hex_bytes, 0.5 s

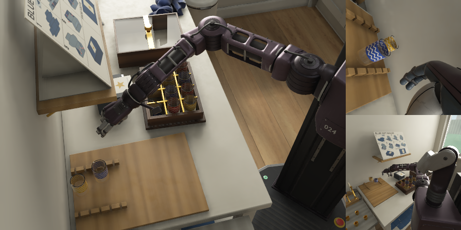R -198 987 715, -40 91 11, -65 -20 -73, 62, tips 12 2 104, 20 76 105, 5 77 106, -8 34 56, -18 33 50. Base. Camera 1102, 0 79 61, 100 0 0

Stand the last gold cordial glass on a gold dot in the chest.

A5AD3F83F8507B78D63C9800800800800800800800800800800800800800800800800800800
